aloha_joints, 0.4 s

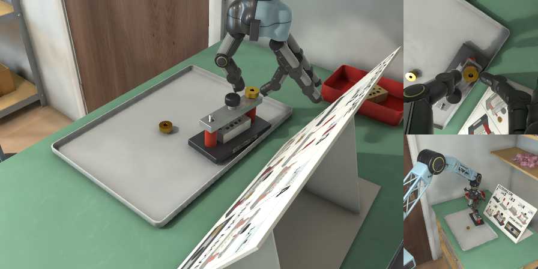R joints -1 48 1 80 -2 52 -1, 849 22 109, -1 0 -100, 100 7 -1, 29, tips 0 -27 175, 30 118 163, 0 25 178, -30 121 161. Torso joints 518. Camera 968 -665 538, -24 74 -63, 95 31 0
[-0.015, 0.846, 0.025, 1.391, -0.029, 0.912, -0.019, 0.19, 0.000, -0.027, 0.175, 0.030, 0.118, 0.163, 0.000, 0.025, 0.178, -0.030, 0.121, 0.161, 0.518]

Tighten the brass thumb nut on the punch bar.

[0.057, 0.855, 0.142, 1.395, -0.140, 0.907, -0.447, 0.19, 0.000, -0.027, 0.175, 0.030, 0.122, 0.159, 0.000, 0.025, 0.178, -0.030, 0.124, 0.157, 0.518]
